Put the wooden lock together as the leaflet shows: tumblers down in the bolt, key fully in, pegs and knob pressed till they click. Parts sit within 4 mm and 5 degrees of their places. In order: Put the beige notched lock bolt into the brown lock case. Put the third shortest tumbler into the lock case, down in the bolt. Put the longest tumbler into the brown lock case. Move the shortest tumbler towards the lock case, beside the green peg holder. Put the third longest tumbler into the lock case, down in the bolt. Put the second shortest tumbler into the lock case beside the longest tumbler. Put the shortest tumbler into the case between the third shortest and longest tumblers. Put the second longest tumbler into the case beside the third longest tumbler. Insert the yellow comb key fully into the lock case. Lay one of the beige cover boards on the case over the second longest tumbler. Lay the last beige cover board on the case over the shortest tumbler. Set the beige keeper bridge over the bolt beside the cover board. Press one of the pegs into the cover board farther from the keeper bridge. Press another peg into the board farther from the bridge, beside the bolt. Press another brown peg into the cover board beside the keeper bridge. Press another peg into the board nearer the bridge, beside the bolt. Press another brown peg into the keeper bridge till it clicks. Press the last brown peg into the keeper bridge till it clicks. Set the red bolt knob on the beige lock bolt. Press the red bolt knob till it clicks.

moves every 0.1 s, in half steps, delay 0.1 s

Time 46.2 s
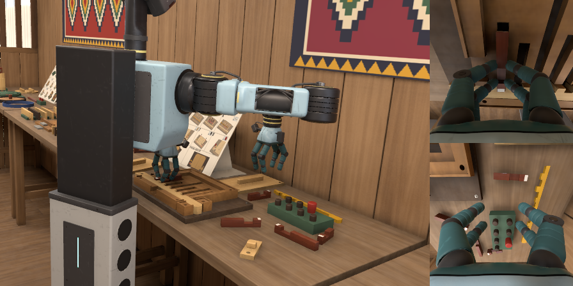C513 R549594597500600500580500560054t519465631i519535631m481534631r481465631e567532522 L462616621499600502561502421009t519513629i519488630m481487630r481512630e397548656

hold
hold
R502498502500514500500t500512500i500488500m500488500r500512500 L498502500t500488495i500522488m500523488r500478488
R506500504500530500500 Lt500499500i500499500m500499500r500499500
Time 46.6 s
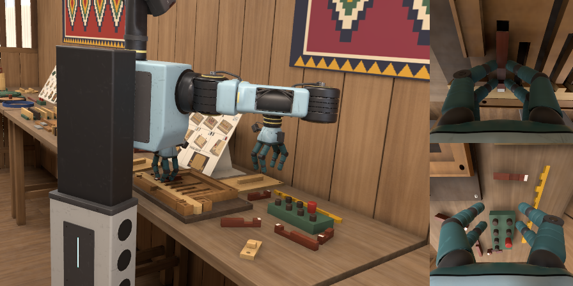C513 R549594597500600500580500560054t519465631i519535631m481534631r481466631e567532523 L462617621500600501561501421009t519513629i519488630m481487630r481512630e396548656

R511502509500556500500t500505500i500495500m500496500r500504500 Lt500502500i500498500m500498500r500502500
R515504511500578500500t500509497i500486496m500485496r500515496 Lt500503500i500497500m500497500r500503500
R517504513500594500500t500502500i500496500m500497500r500503500
R517504513500604498500t500509498i500487497m500486497r500514497e503496510 L496496500i500499500m500498500
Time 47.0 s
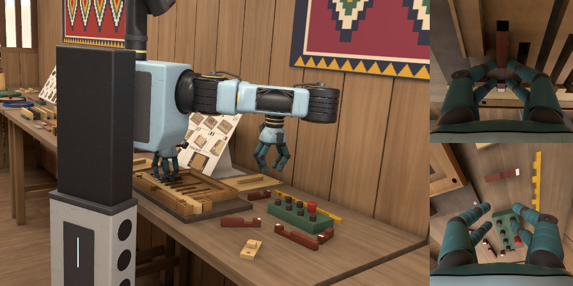C513 R551595598500600500595500531029t519477630i519522630m481522630r481478630e567532524 L462617621500600501561501421015t519516630i519485630m481485630r481516630e396549656

R517504511500610498500t500498501i500502501m500502501r500498501e503496510 L496474500
R515504511500612498500t500498501i500503501m500504501r500497501e503496510 L494446502m500498500
R515504509500612500500e503500510 L485416511i500498500m500498500r500502500
R515504509502612500500m500504501e503500510 L470396526t500502501i500497501m500497501r500503501
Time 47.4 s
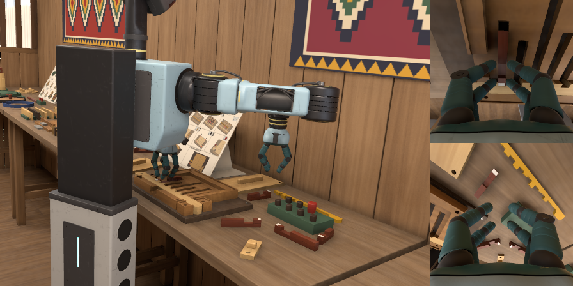C513 R554596600500600500595500470027t519478631i519521630m481520631r481480631e567532525 L462612621500600501561501421016t519517630i519484630m481483630r481516630e396547656

R515502511502612500500e501502510 L442400554t500503501i500496501m500497501r500503501
R515502511500612498500e503500512 L414414580t500503501m500497501r500503501
R513502511500612500500e501502514 L390442604t500502501
R515504511500610500500e503500514 L375466617498500502500i500498500
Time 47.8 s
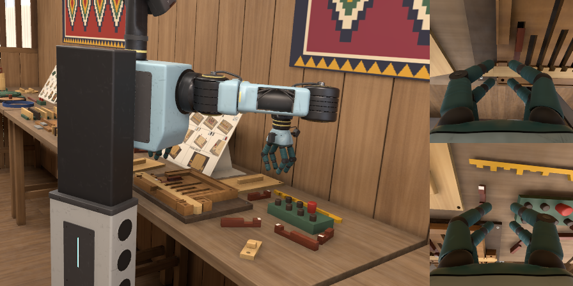C513 R557597602500600500559500419029t519477631i519522631m481522631r481478631e567532527 L452596630500600501561501421022t519519631i519481631m481480631r481519631e384538657

R517504511500608500500 L369484625r500501500
R519504513500602500500 L367496627t500501500
R517504511500584500500 L371502621
R515504509500564498500 L382504612
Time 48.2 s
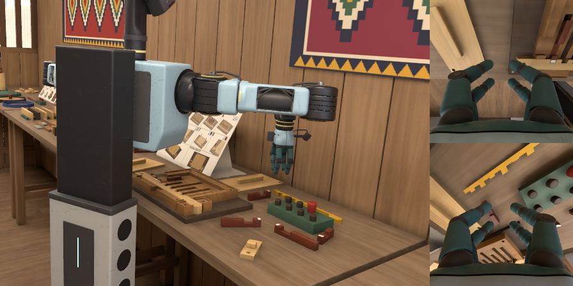C513 R560598604499600500503500400029t519477631i519522631m481522631r481478631e567532528 L432594651500600500561500421025t519521631i519479631m481480631r481520631e358535648

R510502505500538498500 L405504587
L431502561
L459502535
L481500517500500500500
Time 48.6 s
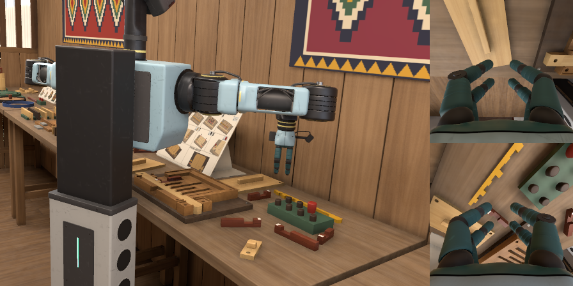C513 R562598606500600500481500402029t519477631i519522631m481522631r481478631e567532530 L418594664500600500561500421026t519521631i519479631m481480631r481520631e346534638

hold
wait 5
R500500498
L500498496
hold
